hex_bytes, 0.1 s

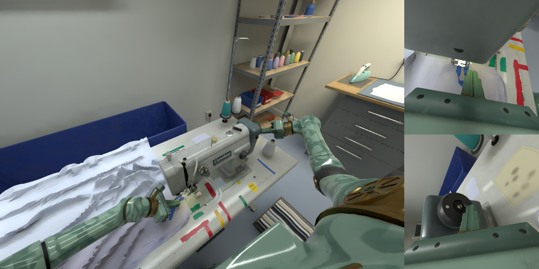R 299 487 563, -77 50 39, 62 72 32, 0. L -115 652 260, 61 70 37, 53 -2 -85, 0. Base. Head -28 42. Camera 673, 0 67 74, 100 0 0

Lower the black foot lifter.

800800800800800800FFF7EB83F760800800800F45800800800800800
